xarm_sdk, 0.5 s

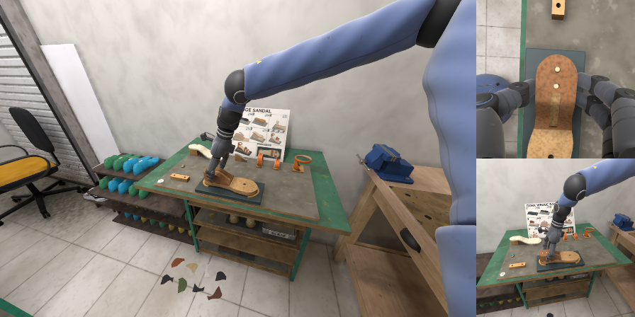R 705 -10 93, 15 26 -95, 90 -44 2, 49, tips 0 -36 176, 15 36 178, -15 35 178. Base. Head -9 30. Camera 145 -19 474, 85 -14 -50, -16 -99 0
arm.set_servo_cartesian([705.3, -10.3, 92.8, 178.7, -17.6, 64.5])
arm.set_gripper_position(272)
arm.move_thumb(0.0, -35.8, 176.0)
arm.move_index(15.2, 35.7, 178.0)
arm.move_middle(-15.2, 35.3, 177.7)
base.move(0.0, 0.0, 0.0)
head.move(-9.4, 29.7)

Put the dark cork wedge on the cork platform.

arm.set_servo_cartesian([705.4, -10.2, 90.6, 178.7, -17.7, 64.5])
arm.set_gripper_position(388)
arm.move_thumb(0.0, -58.0, 184.0)
arm.move_index(15.2, 54.7, 183.0)
arm.move_middle(-15.2, 57.3, 183.8)
head.move(-9.3, 29.8)
